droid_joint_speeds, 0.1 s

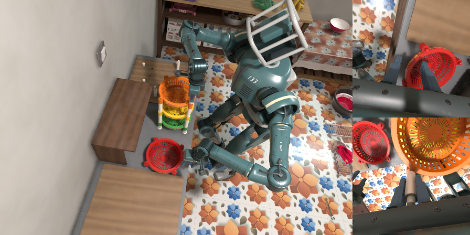R joints 108 10 -84 93 108 -98 106, 390 27 331, -1 0 -100, -37 -93 0, 19. L joints 82 65 -92 112 -104 70 -59, 459 278 129, 23 -7 -97, 92 -32 24, 40. Torso joints 342. Base. Camera 713 675 1219, -20 -52 -83, -96 25 8

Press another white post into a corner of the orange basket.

[-0.09, 0.02, -0.06, 0.09, -0.08, 0.09, 0.04, 1.00, 0.00, 0.00, 0.00, 0.00, 0.00, 0.00, 0.00, 0.64, 0.000, 0.000, 0.000, 0.00]
